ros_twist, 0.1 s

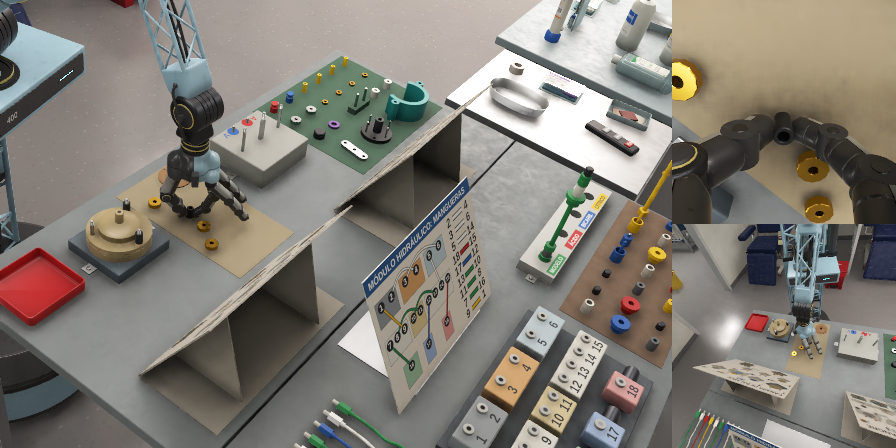R 591 -8 26, 0 0 -100, 87 50 0, 10, tips 0 -18 175, 30 119 162, 0 15 178, -30 118 162. Base. Camera 1143 -1217 1239, -13 73 -67, 93 33 18

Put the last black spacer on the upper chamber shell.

twist: {linear: {x: -0.009, y: -0.005, z: 0.100}, angular: {x: 0.00, y: 0.00, z: 0.00}}
gripper: {position: 0.000}
thumb: {thumb_x: 0.000, thumb_y: 0.000, thumb_z: 0.000}
index: {index_x: 0.000, index_y: -0.029, index_z: 0.015}
middle: {middle_x: 0.000, middle_y: 0.000, middle_z: 0.000}
ring: {ring_x: 0.000, ring_y: -0.023, ring_z: 0.018}
cmd_vel: {linear: {x: 0.000, y: 0.000}, angular: {z: 0.00}}
